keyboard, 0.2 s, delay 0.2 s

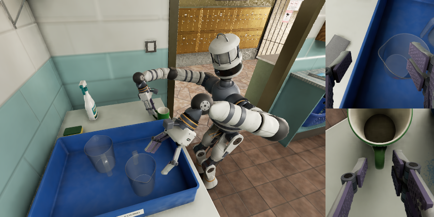R -64 590 795, 33 94 -9, -24 0 -97, 38. L -15 431 308, -60 72 -36, -51 0 86, 84. Camera 675, 0 59 81, 100 0 0

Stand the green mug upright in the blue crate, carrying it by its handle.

-
